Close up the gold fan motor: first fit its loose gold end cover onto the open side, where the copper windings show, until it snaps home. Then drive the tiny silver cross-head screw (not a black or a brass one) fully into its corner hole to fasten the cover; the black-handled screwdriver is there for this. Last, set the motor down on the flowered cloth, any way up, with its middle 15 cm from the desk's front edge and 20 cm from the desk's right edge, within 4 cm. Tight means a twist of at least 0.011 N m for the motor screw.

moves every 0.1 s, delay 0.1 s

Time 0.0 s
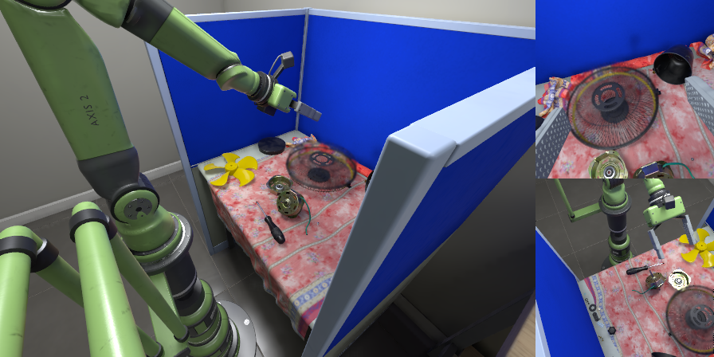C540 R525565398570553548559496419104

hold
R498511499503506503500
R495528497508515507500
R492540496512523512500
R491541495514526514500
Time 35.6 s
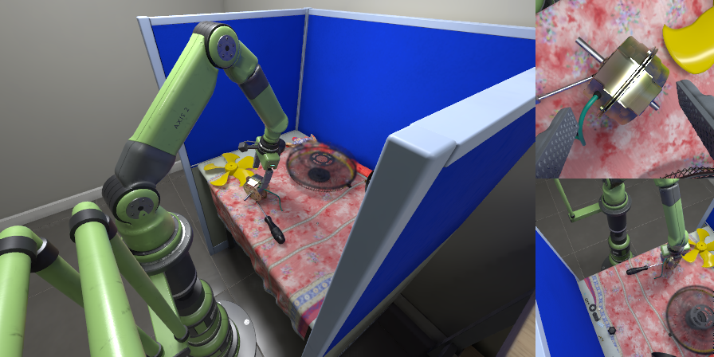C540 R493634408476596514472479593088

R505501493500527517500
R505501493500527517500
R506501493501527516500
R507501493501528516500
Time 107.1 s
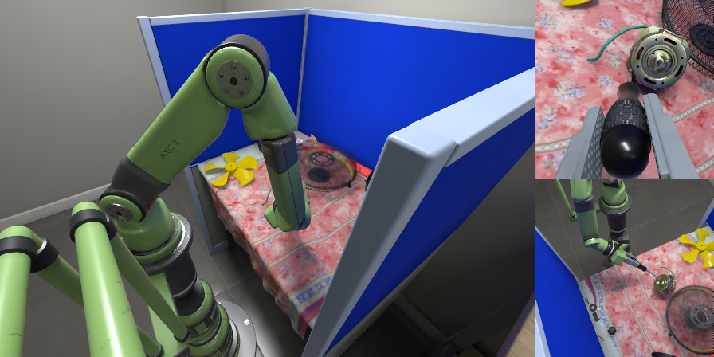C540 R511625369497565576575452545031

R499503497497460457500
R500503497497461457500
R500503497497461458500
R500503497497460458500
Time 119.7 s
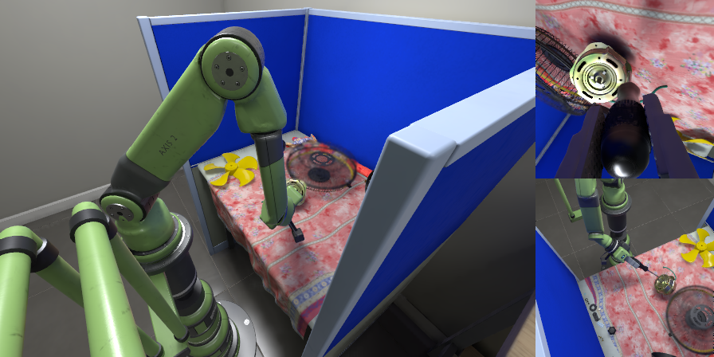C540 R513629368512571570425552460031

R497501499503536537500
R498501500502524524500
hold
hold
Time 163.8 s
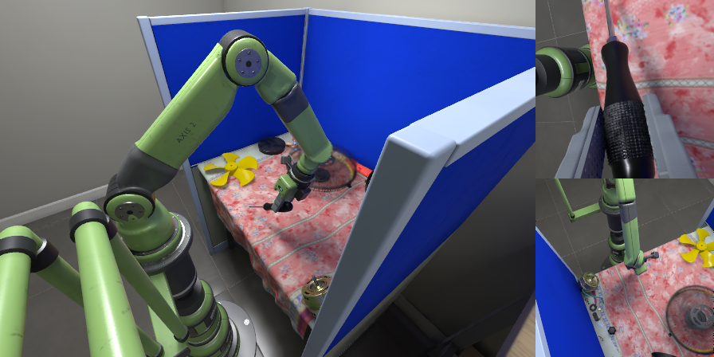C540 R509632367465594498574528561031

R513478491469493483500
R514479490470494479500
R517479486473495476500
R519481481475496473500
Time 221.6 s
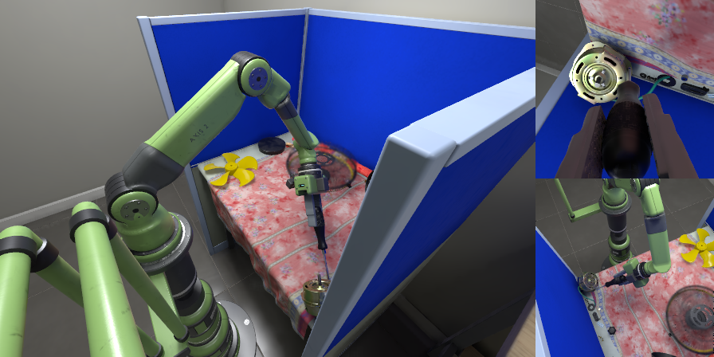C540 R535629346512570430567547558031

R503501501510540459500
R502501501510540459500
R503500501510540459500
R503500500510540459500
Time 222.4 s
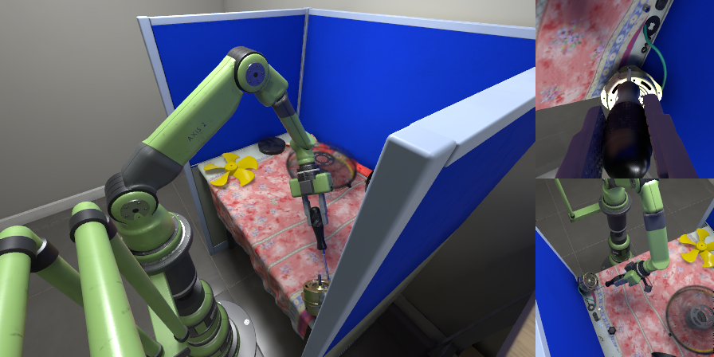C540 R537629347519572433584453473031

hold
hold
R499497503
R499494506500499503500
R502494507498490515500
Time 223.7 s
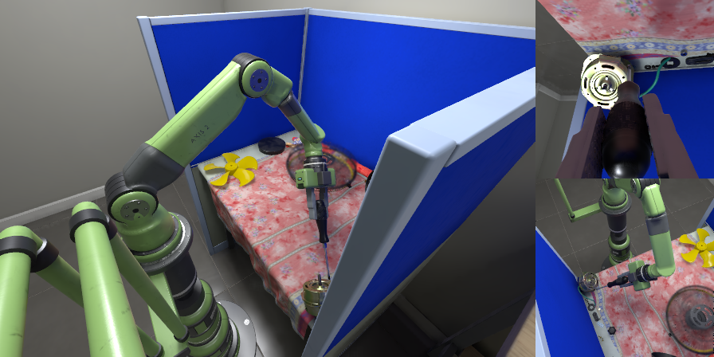C540 R537626350507571430582536545031

R500499500498489512500
hold
hold
hold
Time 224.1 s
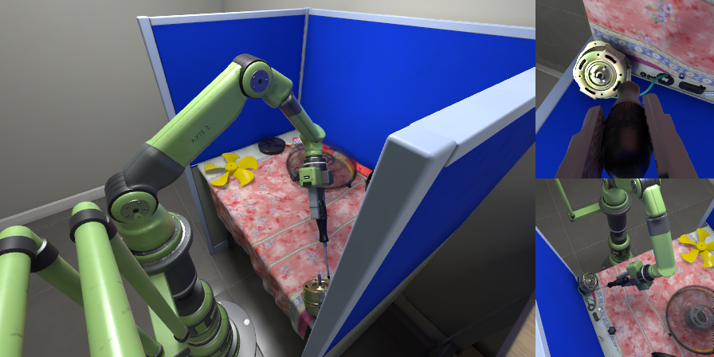C540 R536625350506570429559555559031

R499496505500501500500
R496494510500502500500
R483494510
R467498505
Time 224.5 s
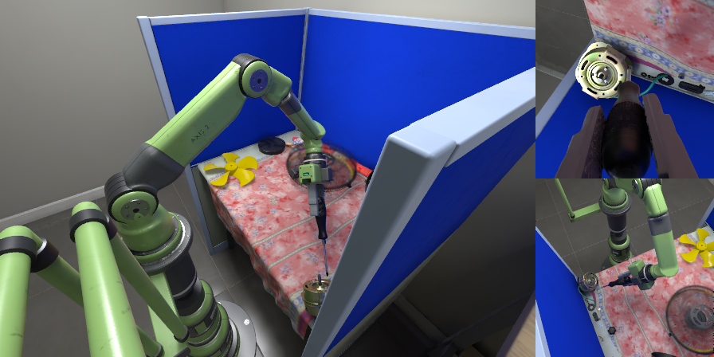C540 R535624352505570429560555558031

R458500497
R460501491
R473505485500501500500
R488508484
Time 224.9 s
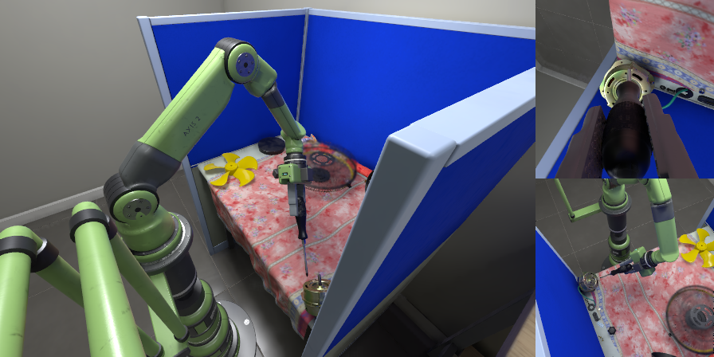C540 R521624350505570429560554558031

R497507488
hold
hold
hold
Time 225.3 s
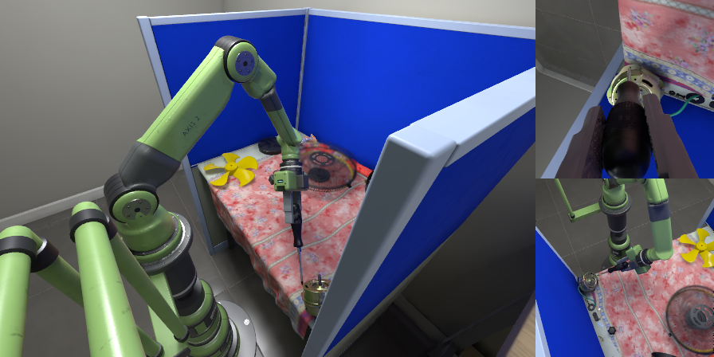C540 R519626346505570429561554558031

hold
R502504496
R503507493
R503508492
R502505494
R501504495
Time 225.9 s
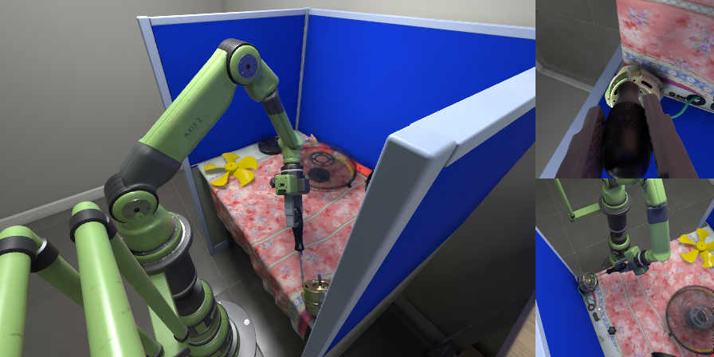C540 R520628344505570429561555558031

R500503496
R497502497500497500500
R493500497500494500500
R491500496500491500500
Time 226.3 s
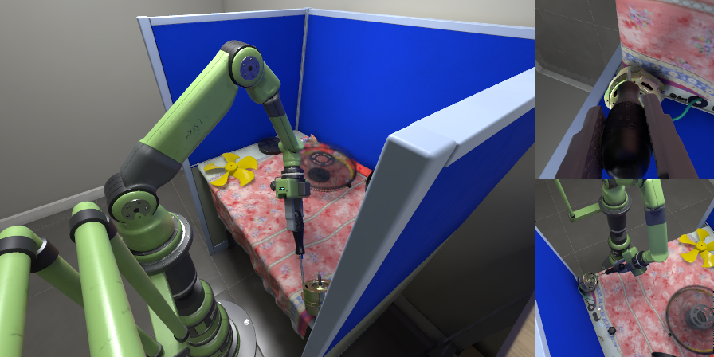C540 R520630343505570429560554558031

R491499496500492500500
R491500495499492500500
R491500494499493500500
R491499494499492501500
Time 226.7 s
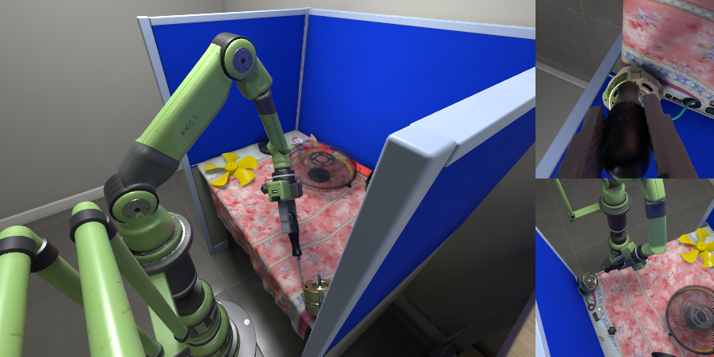C540 R516630341514570430553554565031

R492499494499492501500
R492499494499492501500
R492500493499493500500
R492500493499493500500
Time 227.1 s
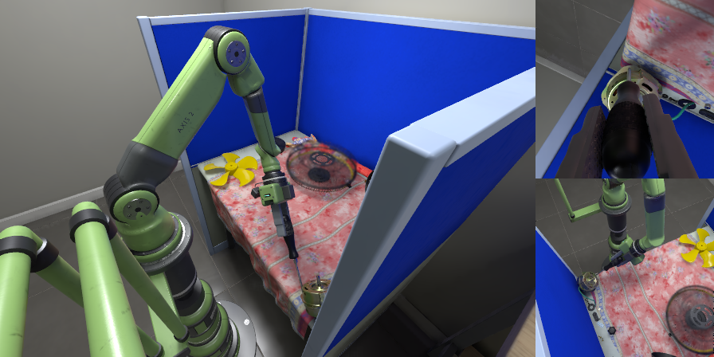C540 R513630339522570432545555571031

R492500493499493500500
R492500493499492500500
R492500492499492500500
R493500492499492500500
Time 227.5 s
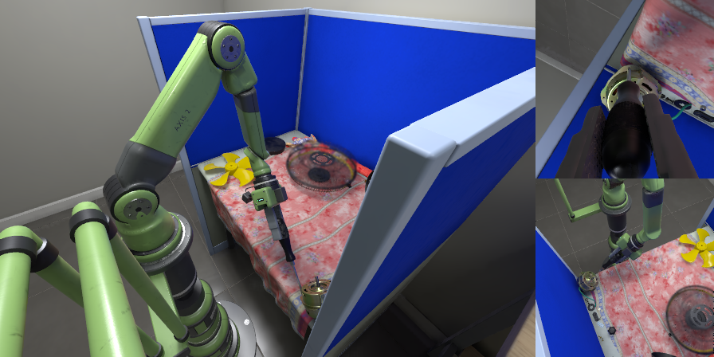C540 R510630336529570435537555575031

R494500491499493500500
R495500491499492500500
R495501491500492500500
hold
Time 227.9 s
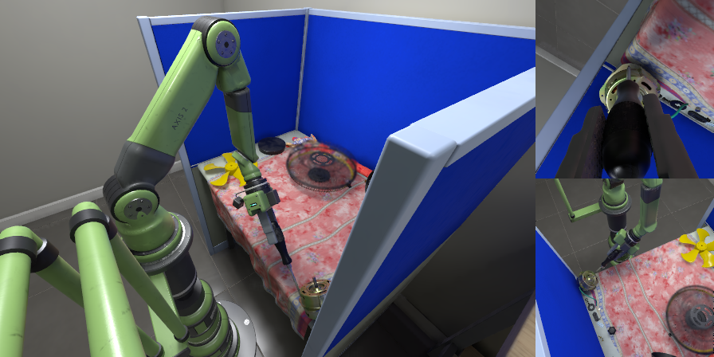C540 R507629334536570438529555579031

R499501496
hold
hold
hold
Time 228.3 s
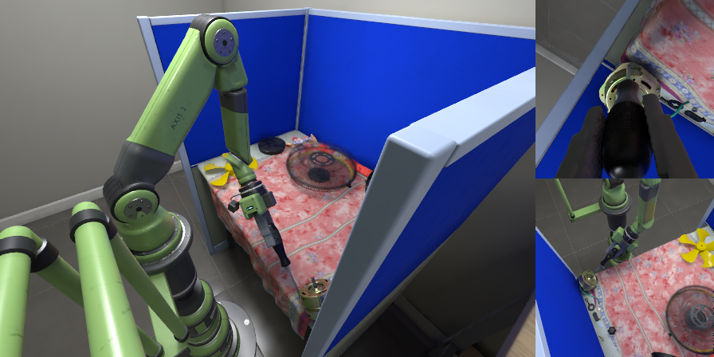C540 R506629332539570440525555580031

R500502499
R498503499
R497503499499500501500
R496503499
R496503499
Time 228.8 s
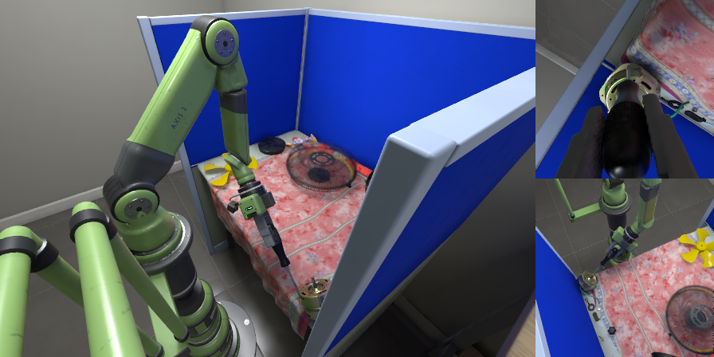C540 R506630332539569440525555580031

hold
hold
R499500500
R497497503
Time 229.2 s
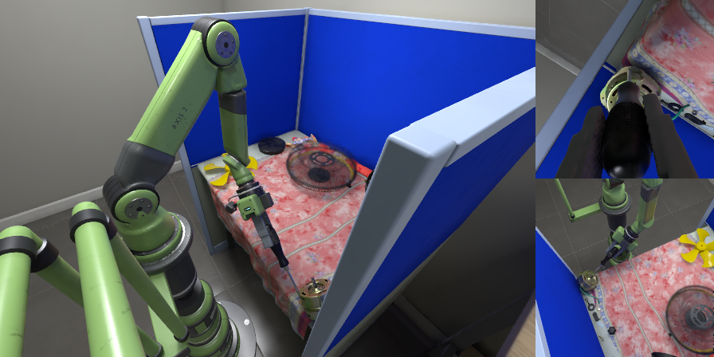C540 R505630332539569440525555580031

R495492507499499502500
R495484513494493510500
R495479517489485520500
R495479512484478527500
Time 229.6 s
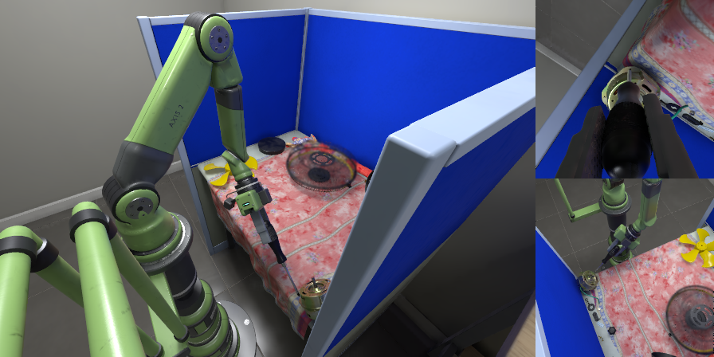C540 R503627335537570439520559579031

R496482504482474530500
R499485495481472530500
R502485491481472531500
R504486488482472531500
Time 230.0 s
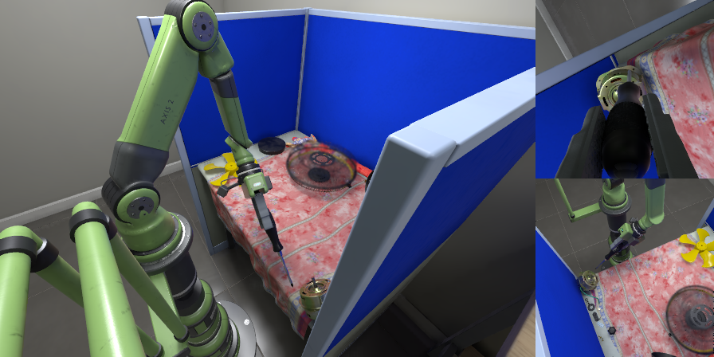C540 R502620337532568434471573562031

R507487488482472531500
R509489487483469531500
R509490485484468532500
R509493483484467532500
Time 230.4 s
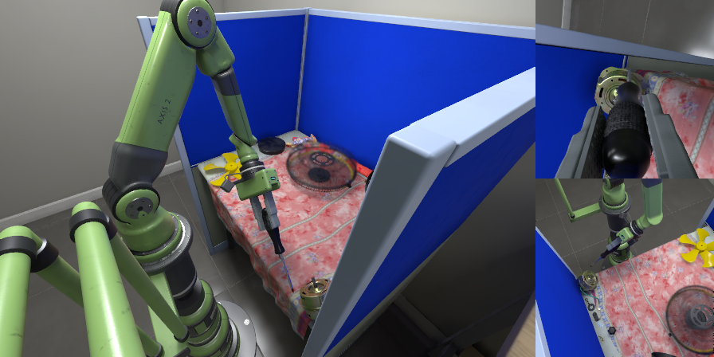C540 R504615332530565430425561524031

R510496483484467532500
R510500486484466532500
R509503489485467532500
R506503494489476523500
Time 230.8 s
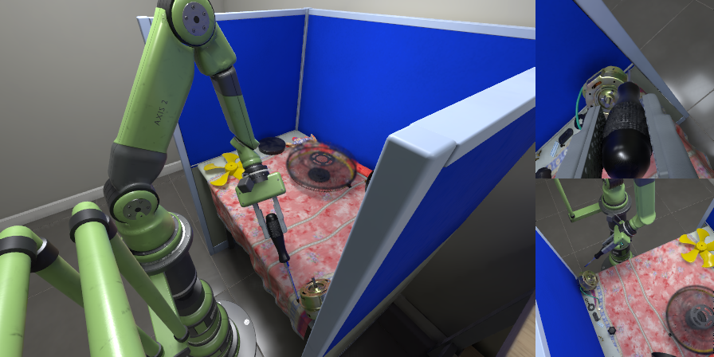C540 R508613326534563430406523476031

hold
hold
R500500500
R500500500500500500500
R501502498
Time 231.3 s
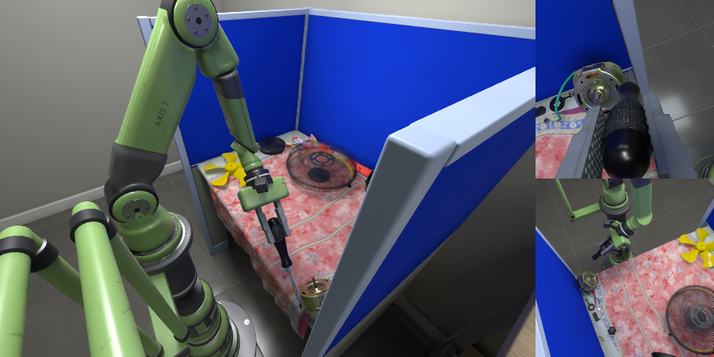C540 R509614325536564432411501455031

R505507494
R509511491
R510511491
R508507495
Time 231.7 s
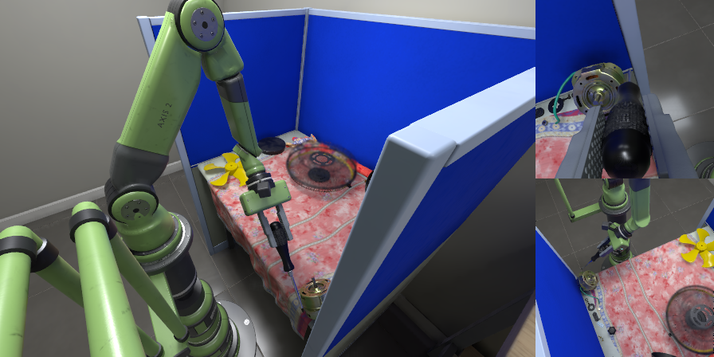C540 R511616323535564432411501455031

R506504498
R505501501
R505500501
R504499500
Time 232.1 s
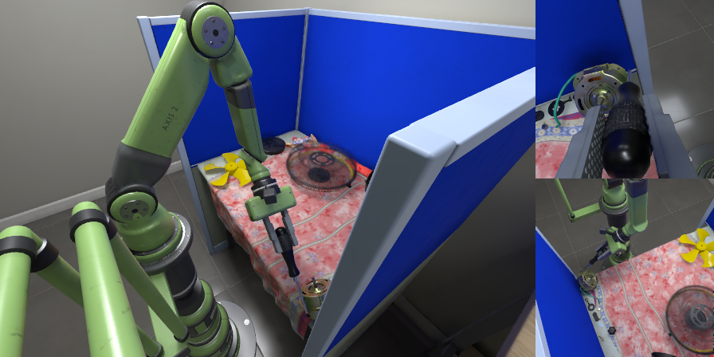C540 R514618321535564432411501455031

R504499499
R503500499
R504500499
R503500499
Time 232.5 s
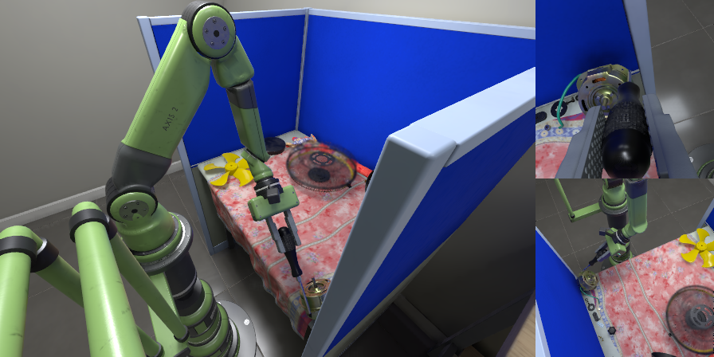C540 R516618321535564432411501455031

R504499499
R504499499500499499500
R505499499
R505500499
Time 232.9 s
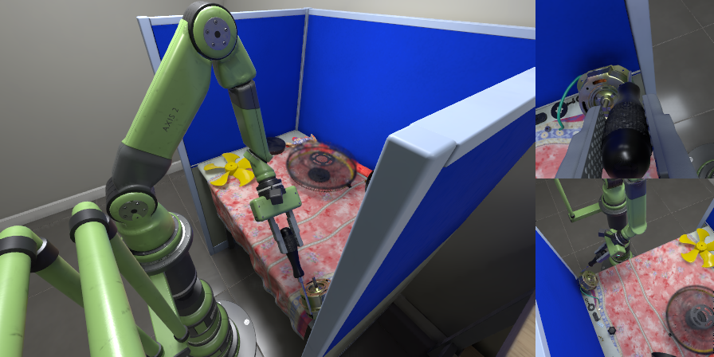C540 R517618321535564432411501455031

R504500499
R504500499
R504500500
R505500500
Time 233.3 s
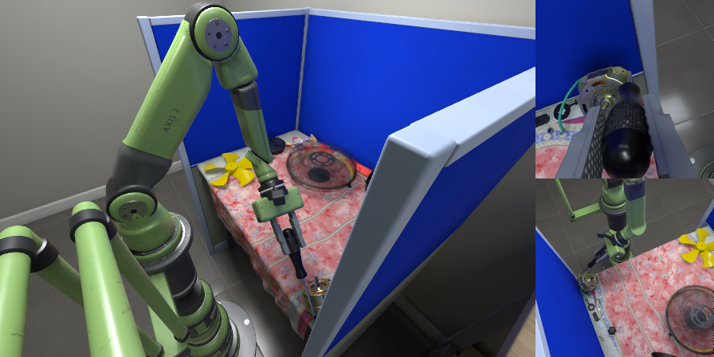C540 R518618320535564432411501455031

R504500500
R504499500
hold
hold
